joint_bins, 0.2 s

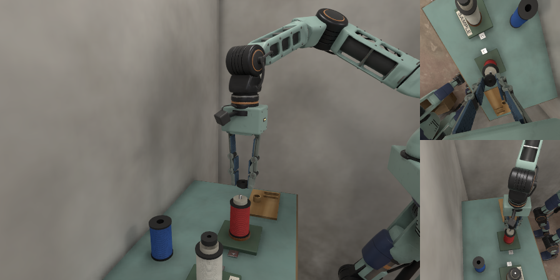R joints 22 56 72 96 124 -72 -17, 499 202 173, -1 -1 -100, 99 -16 -1, 30. Torso joints 381. Camera 388 787 437, 31 -91 -27, -95 -32 0

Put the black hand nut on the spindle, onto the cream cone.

125 131 126 127 125 130 124 35 128
